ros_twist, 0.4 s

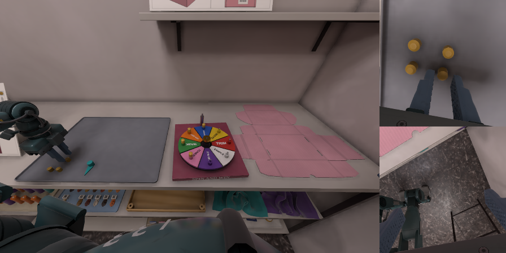R 352 -398 1052, 0 0 -100, 0 -100 0, 110. L 275 590 888, 0 0 -100, 97 25 0, 24. Base. Head 16 40. Camera 111 23 1300, 74 21 -64, 27 -96 0

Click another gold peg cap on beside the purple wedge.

right_twist: {linear: {x: 0.000, y: 0.000, z: 0.000}, angular: {x: 0.00, y: 0.00, z: 0.00}}
right_gripper: {position: 0.110}
left_twist: {linear: {x: -0.001, y: 0.001, z: -0.041}, angular: {x: 0.00, y: 0.00, z: 0.00}}
left_gripper: {position: 0.024}
cmd_vel: {linear: {x: 0.000, y: 0.000}, angular: {z: 0.000}}
head: {pan: 0.00, tilt: 0.00}
